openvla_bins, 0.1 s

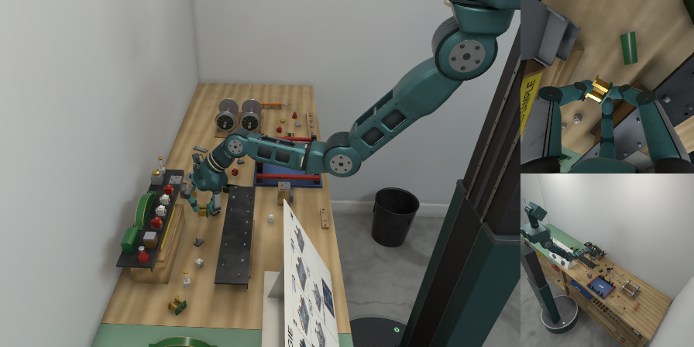R -150 100 1194, -11 80 59, 99 7 9, 21, tips 0 -33 153, 10 6 150, -10 6 150. Base. Camera 854, 1 -81 -58

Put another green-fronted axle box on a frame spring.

139 114 128 128 127 127 8 128 128 128 128 128 128 128 128 128 128 128 128
